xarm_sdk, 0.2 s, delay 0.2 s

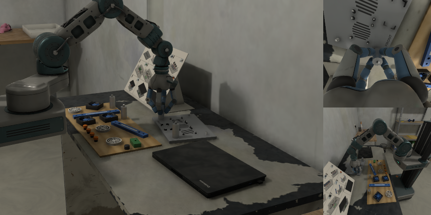R 625 60 55, 0 0 -100, -72 70 0, 22, tips 0 -20 157, 21 0 157, 0 21 157, -20 0 157. Base. Camera -310 -1392 641, 51 80 -32, 84 -54 1
arm.set_servo_cartesian([625.2, 60.0, 55.2, 180.0, -0.4, -134.1])
arm.set_gripper_position(118)
arm.move_thumb(0.0, -20.2, 156.9)
arm.move_index(21.0, 0.0, 157.4)
arm.move_middle(0.0, 21.1, 157.4)
arm.move_ring(-20.2, 0.0, 157.0)
base.move(0.0, 0.0, 0.0)

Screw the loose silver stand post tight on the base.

arm.set_servo_cartesian([625.3, 60.2, 55.5, 180.1, -0.2, -184.0])
arm.set_gripper_position(28)
arm.move_thumb(0.0, -10.6, 151.4)
arm.move_index(2.5, 0.0, 148.0)
arm.move_middle(0.0, 3.6, 147.8)
arm.move_ring(-3.6, 0.0, 148.4)
